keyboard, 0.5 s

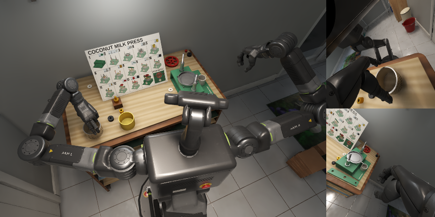R 386 656 679, 0 100 0, -36 0 93, 28, tips 15 25 124, 24 68 125, 7 68 125, -10 40 66, -22 40 59. L -358 881 487, 1 100 0, -68 1 73, 96, tips 15 12 123, 23 -105 125, 7 -106 125, -10 -40 66, -21 -39 60. Base. Camera 977, 1 83 55, 100 -1 0

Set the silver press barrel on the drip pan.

L> d1 f3 w2 x1
